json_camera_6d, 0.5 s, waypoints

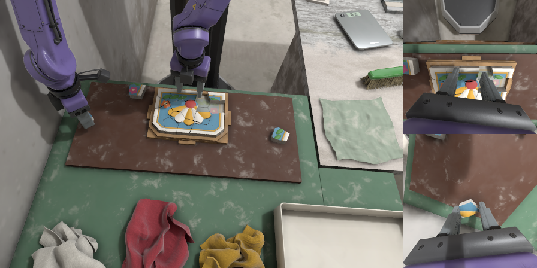R -318 -49 744, -5 48 88, 54 75 -38, 43. L -33 -130 795, -4 47 88, 97 23 -7, 50. Camera 704, 5 -47 -88
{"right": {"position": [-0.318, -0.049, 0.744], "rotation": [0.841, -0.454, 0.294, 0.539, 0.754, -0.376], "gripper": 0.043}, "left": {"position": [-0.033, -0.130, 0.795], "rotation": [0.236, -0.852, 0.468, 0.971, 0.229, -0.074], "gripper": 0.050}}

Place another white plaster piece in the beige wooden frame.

{"right": {"position": [-0.205, -0.070, 0.737], "rotation": [0.674, -0.632, 0.382, 0.737, 0.610, -0.290], "gripper": 0.035}, "left": {"position": [0.054, -0.092, 0.776], "rotation": [-0.314, -0.845, 0.434, 0.948, -0.258, 0.186], "gripper": 0.050}}
